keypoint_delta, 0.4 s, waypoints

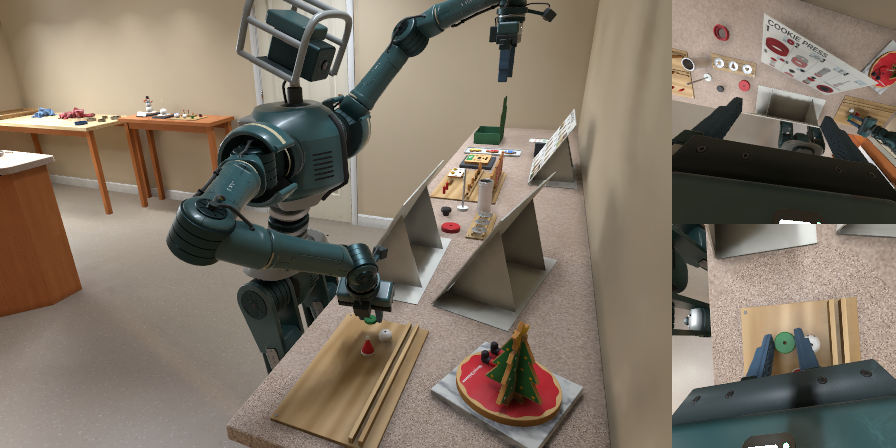R 55 581 857, 14 87 47, 96 1 -29, 29. L 421 113 1199, 0 100 0, -42 0 -91, 110. Base. Camera 1522, -2 39 92, 100 4 0

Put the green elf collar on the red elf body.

R559456476591500470544500423 L500500500
